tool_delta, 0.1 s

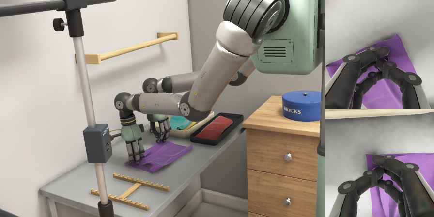R -65 606 1459, 8 99 -6, 83 -10 -55, 0, tips 0 -2 143, 23 -3 143, 0 11 150, -23 -5 143. L -163 611 1285, 8 100 -6, -33 8 94, 0, tips 0 3 143, 23 5 143, 0 -12 149, -23 8 143. Base. Camera 1393, -3 31 95, 100 9 0

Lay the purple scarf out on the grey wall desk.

R500500500500500500500t500510494i500500500m500482492r500500500 L501501500t500488494i500500500m500516494r500499500 B500500500
